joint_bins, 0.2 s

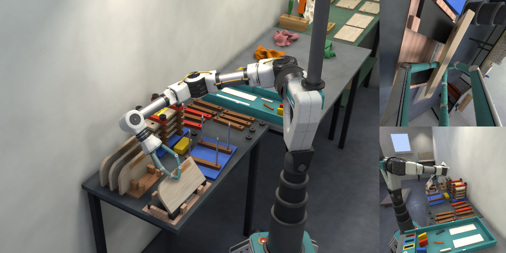R joints 76 19 -86 54 -61 96 77, 514 33 112, -56 40 -73, -51 53 68, 9, tips 0 -15 197, 5 7 197, -3 8 196. Torso joints 359. Base. Camera 608 1574 1437, -8 -82 -57, -100 10 0

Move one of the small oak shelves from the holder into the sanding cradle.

127 127 127 124 128 129 125 13 128 122 129 134 132 131 123 133 131 128 128 128 128
